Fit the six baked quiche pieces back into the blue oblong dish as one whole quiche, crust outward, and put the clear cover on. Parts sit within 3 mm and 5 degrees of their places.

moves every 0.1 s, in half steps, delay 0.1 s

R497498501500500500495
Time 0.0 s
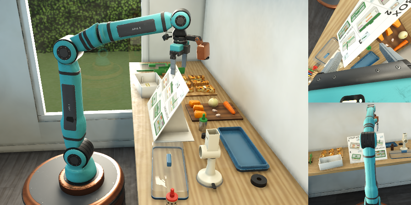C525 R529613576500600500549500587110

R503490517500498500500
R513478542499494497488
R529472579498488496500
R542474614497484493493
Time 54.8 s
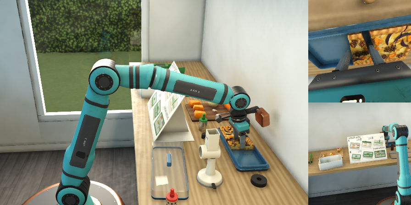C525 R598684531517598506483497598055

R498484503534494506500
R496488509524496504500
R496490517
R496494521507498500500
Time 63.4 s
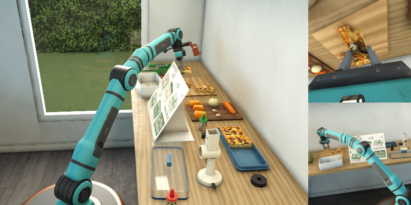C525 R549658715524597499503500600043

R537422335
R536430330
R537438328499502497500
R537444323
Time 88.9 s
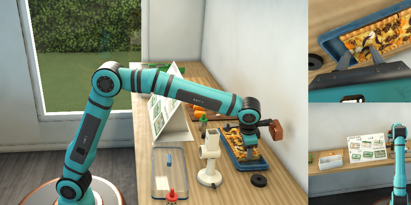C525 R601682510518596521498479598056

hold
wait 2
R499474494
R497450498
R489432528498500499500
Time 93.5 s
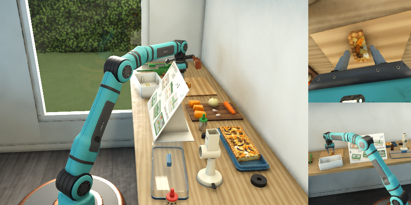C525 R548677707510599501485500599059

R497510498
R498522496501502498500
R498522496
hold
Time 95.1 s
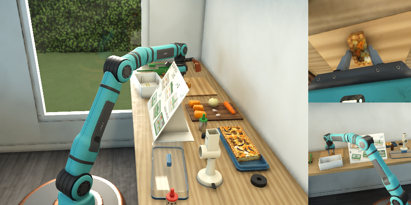C525 R548682706511599502486500599048

R496468499500500500497
R496438495
R492404476
R488382449500500500497
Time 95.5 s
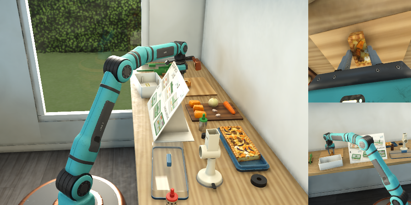C525 R547677706510599501486500599046

R486368416
R487362393
R492370375500500500497
R496378361
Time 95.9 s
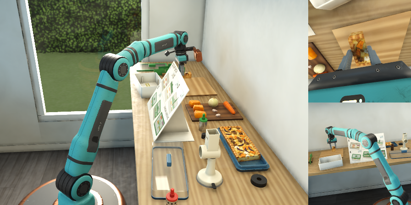C525 R546658695510599502486500599044

R502390351
R506400341
R512414336500500500497
R516424331
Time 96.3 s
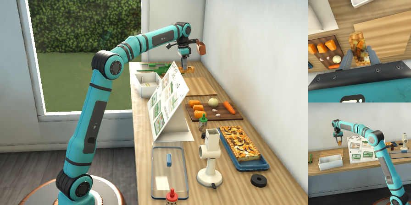C525 R547642672510599502486500599042

R519434326
R522442325498500499500
R526450323
R528458322
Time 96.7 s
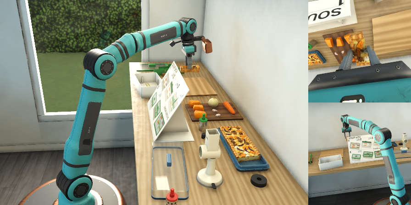C525 R551632646510599502486499599041

R531468319
R533474318
R534482317
R538490319
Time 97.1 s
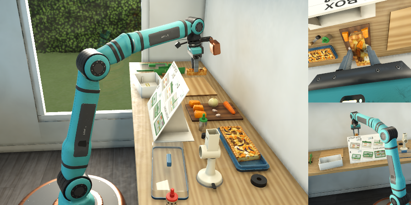C525 R556628619510599502486500599041

R539498320
R542504319
R544510321
R545516319
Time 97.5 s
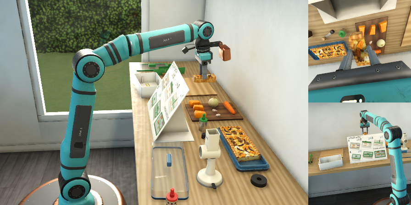C525 R563628592510599502486500599041

R547524323
R549532324
R551542328
R553548329
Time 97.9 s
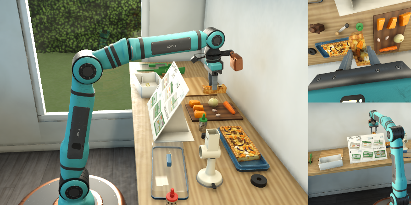C525 R571632566510599502486500599041

R555558333
R557564334
R558574339
R559582345
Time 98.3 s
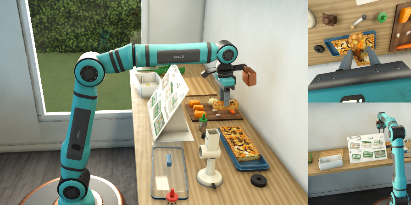C525 R580641541510599502486500599041

R562594352
R562602359
R563612369
R561618382
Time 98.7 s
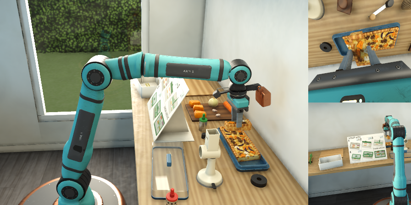C525 R589655518510599502486500599041

R554610404
R543592428
R528560454
hold
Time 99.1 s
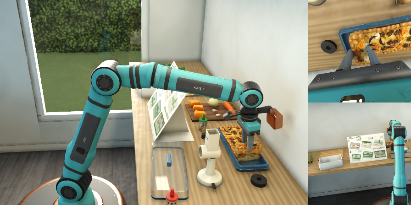C525 R598671504510599502486500599041

hold
hold
hold
R500504481
R501510465
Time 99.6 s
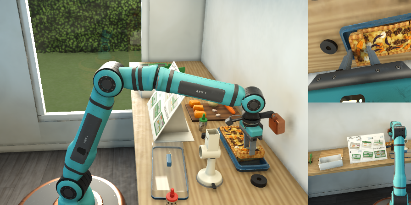C525 R599674502510599501486500599041

R503516463501500498500
R501518477
R499520490
R498520496
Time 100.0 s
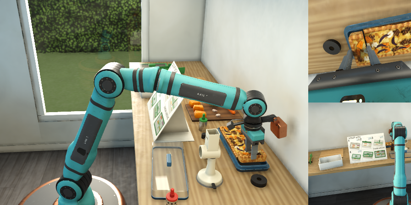C525 R600676498511599502486500599041

R498522496509498501500
R498520496516498501500
R498518496522498503500
R499512497522498503500
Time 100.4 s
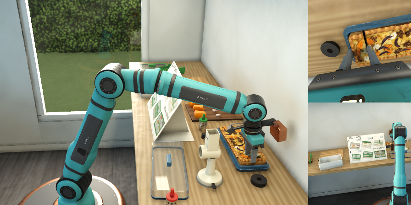C525 R600680497510599505485497599041

R498504499516498501500
R498500499510498499511
hold
hold
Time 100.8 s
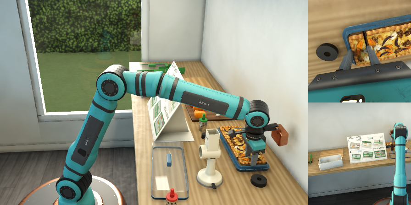C525 R600682497509599514484487598043

hold
hold
hold
R497472501
R493446500499496502497
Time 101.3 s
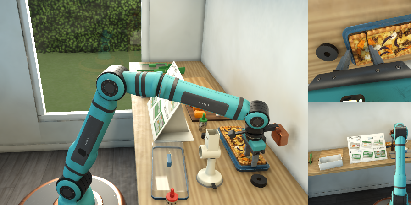C525 R600682497509598515484486598052

R477410502496476502500
R455386504493450503497
R430368504491424503500
R410358505489408502497
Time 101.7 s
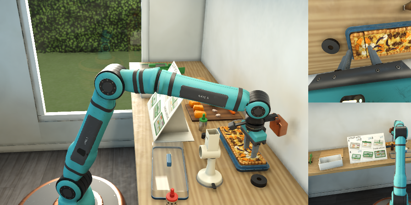C525 R597670497506599514471488595046

R397358504489400502500
R386362502487398501497
R373372500487398501500
R362382498487398498497
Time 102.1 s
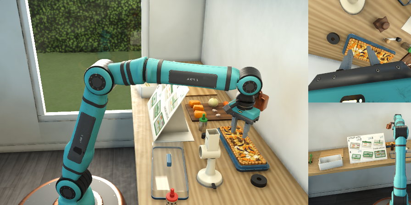C525 R582649498500600509428494569040

R350400495488396497500
R341418494489400495497
R334442491492416494500
R327468489493440496500
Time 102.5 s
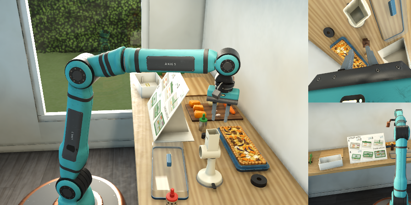C525 R560634497499600502403499523034

R327500487497464498500
R331532484
R345568481
R363596479
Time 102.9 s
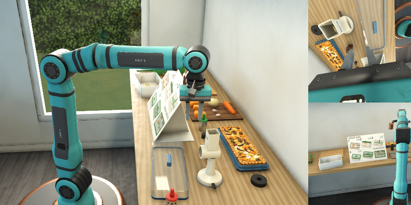C525 R535634494501600500400501502034

R390622478
R416638478
R444632480
R467616485
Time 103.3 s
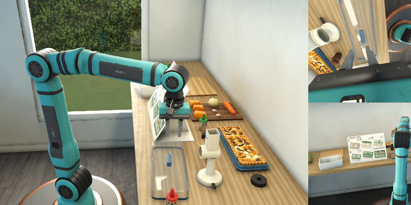C525 R518652491501600500400501501034

R482600491
R491588496
R496564499
R497536501
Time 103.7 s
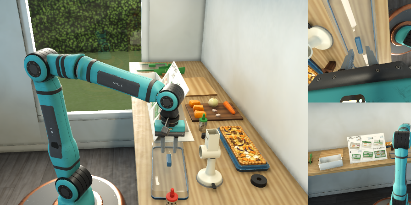C525 R515668489500600500400500502034

hold
hold
hold
hold
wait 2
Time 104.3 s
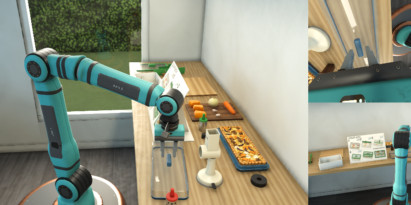C525 R515671489500600500400500502034

R500498500
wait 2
R502518501
R502534501
R502538501
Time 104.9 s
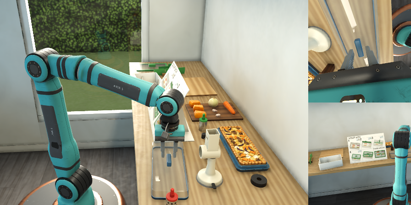C525 R516672489500600500400500502034

R501528503
hold
hold
hold
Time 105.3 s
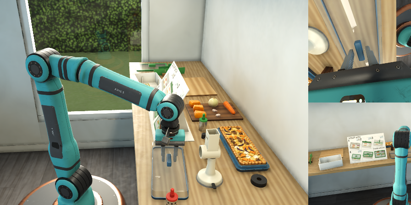C525 R516677489500600500400500502034

R498498499500500500494
hold
R498498499500500500494
hold
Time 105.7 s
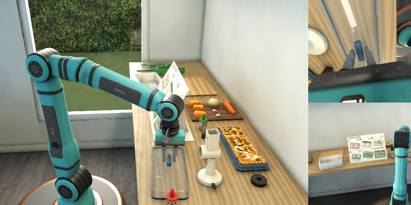C525 R516677489500600500400500502022

R499498502500500500494
hold
R499498502500500500494
hold
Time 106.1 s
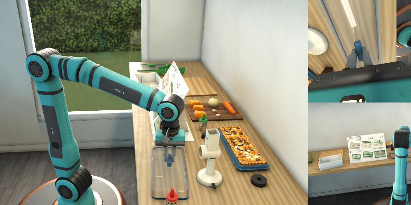C525 R516677489500600500400500502018

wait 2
R497468501
R497438501
R497396501
R497368501498498499500
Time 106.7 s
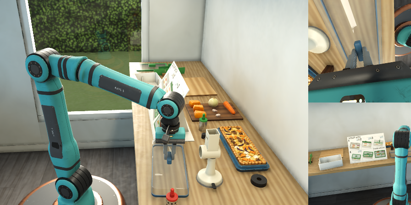C525 R516673489500600500400500502018

R497346501
R499332502
R500322500500498500500
R500320500
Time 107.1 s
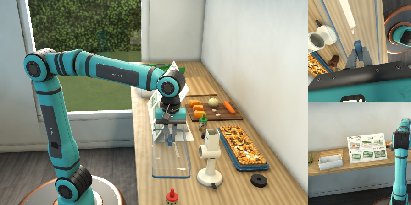C525 R516650489501600500400501501018

R509320501500496500500
R524324504
R559342512500496500500
R594368517
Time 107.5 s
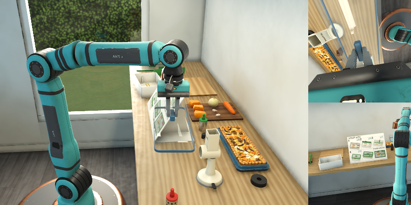C525 R518623489501600500400501499018

R630408524500496500500
R655444526
R669472530500496500500
R675490532
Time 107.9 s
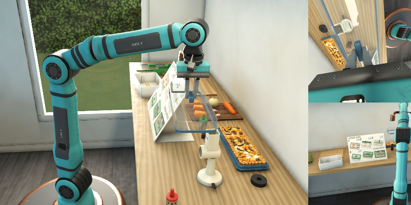C525 R537609493500600500400500497018

R676502535
R673514540500498500500
R669528545500496500500
R662546552
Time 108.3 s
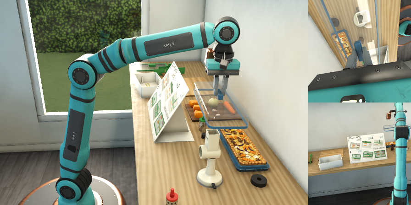C525 R563609498500600500400500497018

R648568559501496498500
R631588567499496497500
R602610574
R578628578501496498500
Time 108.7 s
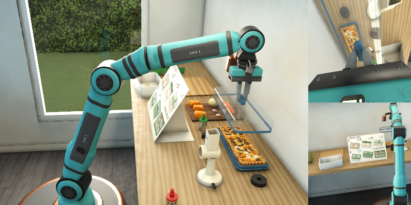C525 R586620507500600500400500494018

R554640581
R540648581501496498500
R531652580
R524650576
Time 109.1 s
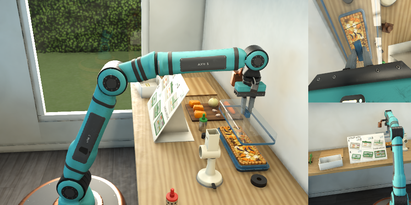C525 R596641520500600500400500493018

R518636557500498500500
R509612537
R503572517
R498536506
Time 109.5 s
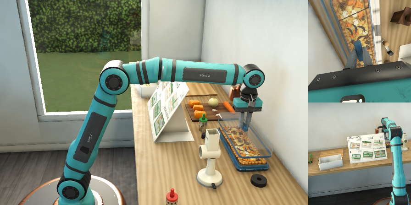C525 R599662529500600499400500492018

hold
hold
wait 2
R497496501
hold
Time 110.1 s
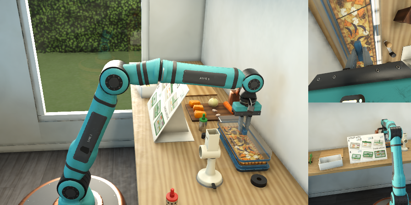C525 R599665529500600499400500492018

R496502499
R497508498503500499500
R497520498
R497526498
R497530501500500500500
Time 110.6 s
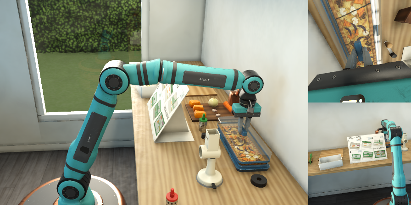C525 R599668529500600500400500492018

R497528501
R497524501
R498518499
R498508499
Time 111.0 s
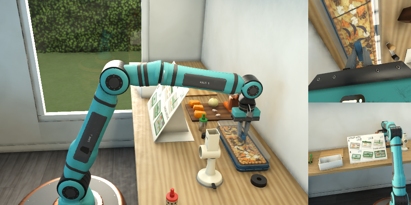C525 R599672529500600500400500492018

R498502499500500500514
hold
hold
hold
